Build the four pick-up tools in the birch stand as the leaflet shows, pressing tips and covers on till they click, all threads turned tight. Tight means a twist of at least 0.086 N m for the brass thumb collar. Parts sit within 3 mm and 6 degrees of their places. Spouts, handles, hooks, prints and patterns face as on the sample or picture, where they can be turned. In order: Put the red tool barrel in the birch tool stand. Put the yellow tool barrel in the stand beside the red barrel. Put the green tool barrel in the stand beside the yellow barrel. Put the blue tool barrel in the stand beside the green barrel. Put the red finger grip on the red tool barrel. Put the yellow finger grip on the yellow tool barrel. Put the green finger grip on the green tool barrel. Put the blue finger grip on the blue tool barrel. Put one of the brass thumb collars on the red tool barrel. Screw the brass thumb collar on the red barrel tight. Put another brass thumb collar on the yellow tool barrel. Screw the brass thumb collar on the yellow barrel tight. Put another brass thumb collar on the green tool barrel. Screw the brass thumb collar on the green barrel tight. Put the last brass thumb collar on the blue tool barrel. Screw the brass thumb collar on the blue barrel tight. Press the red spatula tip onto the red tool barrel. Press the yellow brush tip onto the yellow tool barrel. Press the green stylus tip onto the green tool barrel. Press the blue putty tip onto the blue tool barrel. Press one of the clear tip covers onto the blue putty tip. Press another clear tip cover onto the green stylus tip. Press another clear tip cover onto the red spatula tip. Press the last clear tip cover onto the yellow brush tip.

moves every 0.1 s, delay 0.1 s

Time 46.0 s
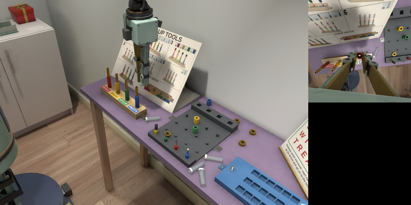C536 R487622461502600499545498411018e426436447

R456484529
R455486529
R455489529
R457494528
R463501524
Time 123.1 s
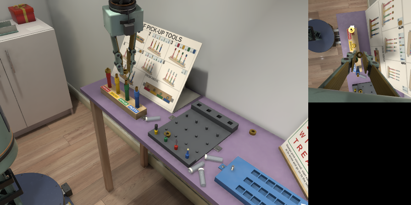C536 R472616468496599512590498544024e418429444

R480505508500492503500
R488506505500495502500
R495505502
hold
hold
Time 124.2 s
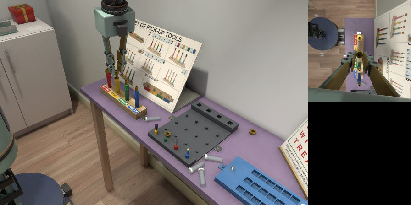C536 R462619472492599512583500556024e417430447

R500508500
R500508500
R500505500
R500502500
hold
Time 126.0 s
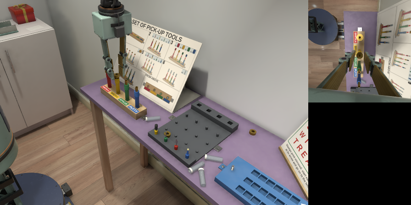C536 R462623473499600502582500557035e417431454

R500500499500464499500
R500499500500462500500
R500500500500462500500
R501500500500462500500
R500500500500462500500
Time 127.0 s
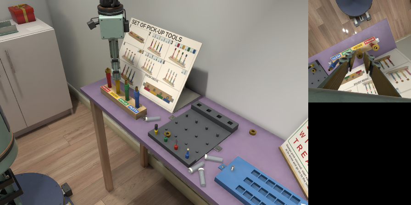C536 R462623473500600500487500599032e417431455

R500500500500500500500
hold
hold
hold
hold
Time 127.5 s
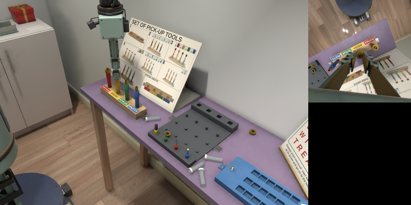C536 R462623473500600500487500599024e417431455

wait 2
R500500500500517500500
R500501500500534500500
R500501500500542500500
R500501500500542500500
R500501500500542500500
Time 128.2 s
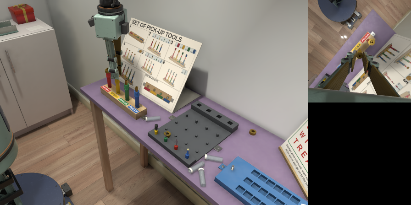C536 R462624473500600500533500594024e417431455

R500501500500542500500
R500501501500542500500
R500501501500542500500
R500501500500542500500
R500501500501542500500
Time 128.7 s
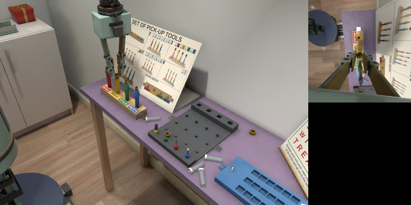C536 R462624473500600500589500545024e417431456

R500501500501542500500
R500501500500542500500
R500501500500542500500
R500501500500542500500
R500501500500542500500
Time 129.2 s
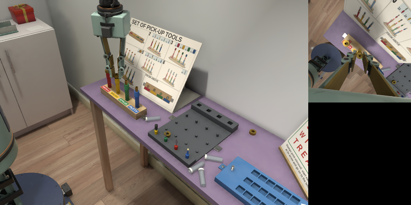C536 R462624473500600500596500470024e417431455

R500501501500542500500
R500501500500542500500
R500501500500542500500
R500501500500542500500
R500501500500542500500
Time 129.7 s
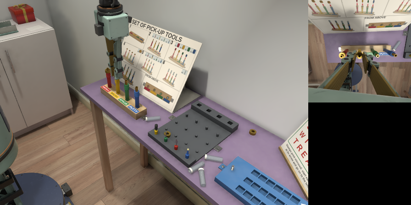C536 R462624473501600500555499416024e417431456

R500501500500542500500
R500501500501542500500
R500501500501542500500
R500501500500542500500
R500501501500542500500
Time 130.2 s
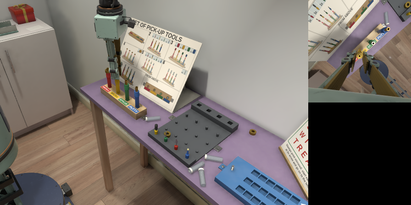C536 R462624473500600500474500404024e417431456

R500501501500542500500
R500501500501542500500
R500501500501542500500
R500501500501542500500
R500501501500542500500
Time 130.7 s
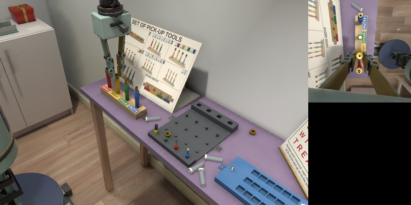C536 R462624473500600500418500442024e417431456

R500501500500542500500
R500501500500542500500
R500501500500542500500
R500501500500542500500
R500501500500542500500
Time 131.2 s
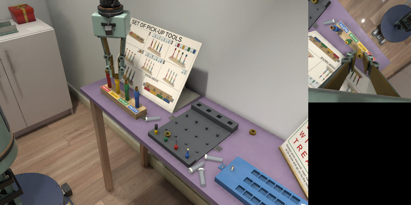C536 R462624473500600500403500523024e417431456

R500501500500542500500
R500501500500542500500
R500501500500537500510
R500501500500522500508
hold
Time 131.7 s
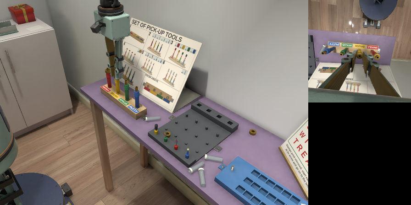C536 R462624473500600500441500581024e417431456

hold
R500500500500494500500
R500500500500479500500
R500500500500465500500
R500500500500459500500
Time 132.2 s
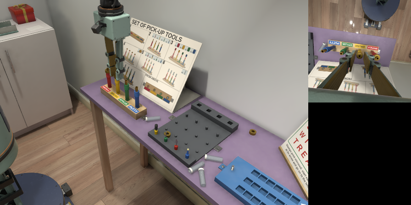C536 R462624473500600500428500570032e418432456

R500500500500458500500
R500500500500457500500
R500500500500458500500
R500499500500458500500
R500499500500458500500
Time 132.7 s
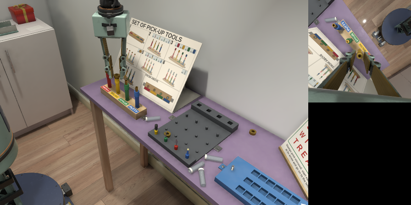C536 R462624473500600500400500508032e417432456

R500500500500458500500
R500500500500458500500
R500500500500458500500
R500500500500458500500
R500500500500458500500
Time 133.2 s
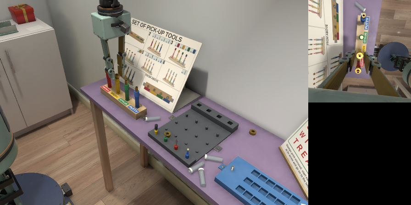C536 R462624473500600500428500431032e417431456

R500500500500458500500
R500500500500458500500
R500500500500458500500
R500500500500458500500
R500499500500458500500
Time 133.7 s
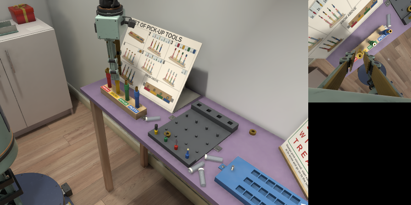C536 R462624473500600500496500400032e417431456

R500500500500458500500
R500500500500458500500
R500500500500458500500
R500500500500458500500
R500500500500458500500
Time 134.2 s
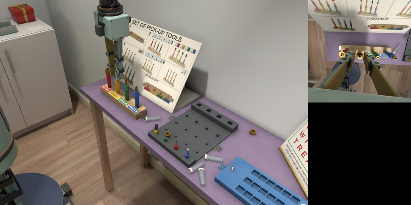C536 R462624473500600500560500420032e417431455

R500500500500458500500
R500500500500458500500
R500500500500458500500
R500500500500458500500
R500500500500458499500
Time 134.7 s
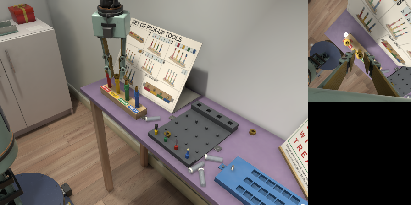C536 R462624473500600500600500492032e417431455

R500500500500459499500
R500500500500458500500
R500500500500458500500
R500500500500458500500
R500500500500458500500
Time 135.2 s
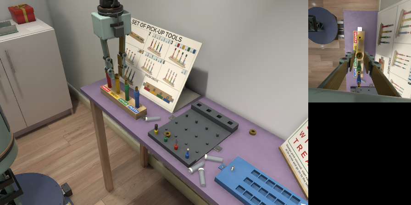C536 R462624473500600501577500563032e417431455

R501500500500458500500
R500500500500458500500
R500500500500458500500
R500500500500458500500
R500500500500466500500
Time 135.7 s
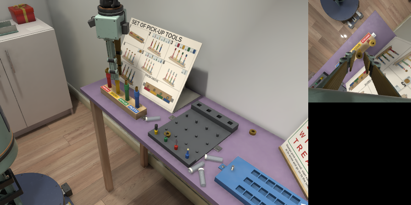C536 R462624473500600500512500599032e417431455

R500500500500482500500
hold
hold
R500500500500500500468
hold
hold
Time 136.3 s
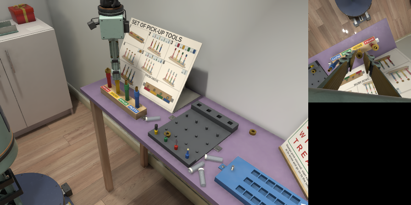C536 R462624473499600500488500599032e417431456

hold
hold
hold
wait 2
R500500500500518500500
R500500500500535500500
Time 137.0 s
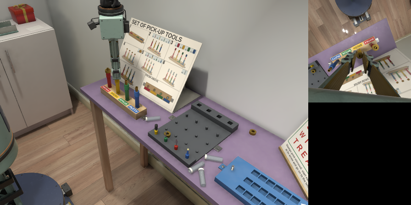C536 R462624473500600500488500599024e417431456

R500500500500542500500
R500500500500541500500
R500500500500542500500
R500500500500542500500
R500500500500542500500
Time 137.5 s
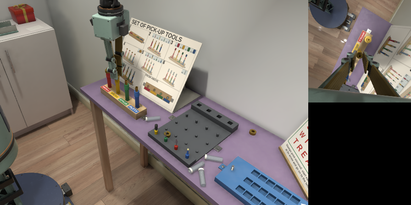C536 R462624473500600500555500584024e417431455

R500500500500542500500
R500500500500542500500
R500500500500542500500
R500500500500542500500
R500500500500542500500
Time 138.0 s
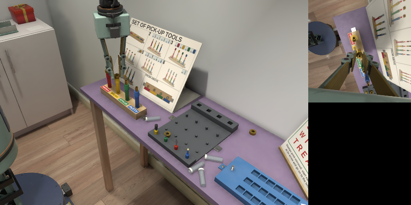C536 R462624473500600500597500523024e417431456

R500500501500542500500
R500500501500542500500
R500500500501542500500
R500500500501542500500
R500500500501542500500
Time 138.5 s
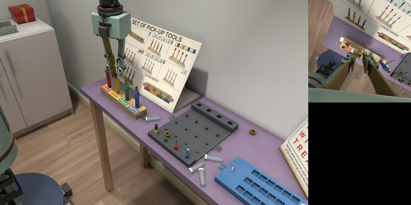C536 R462624473501600500586499449024e417431456

R499500501500543500500
R499500500500543500500
R500500500501542501500
R500500500501542501500
R500500500501542500500
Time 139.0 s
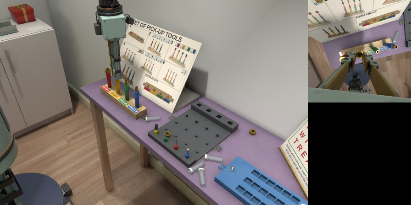C536 R462624473501600499533499406024e417431456

R500500501500542500500
R500500501500542500500
R500500501501542500500
R500500500501542499500
R500500500501542499500
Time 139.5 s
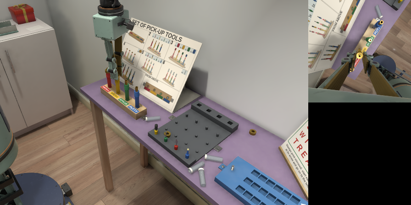C536 R462624473500600499458499409024e417432456

R501500500500542500500
R501500500500542500500
R500500500500542500500
R500500500500542499500
R500500500500542499500
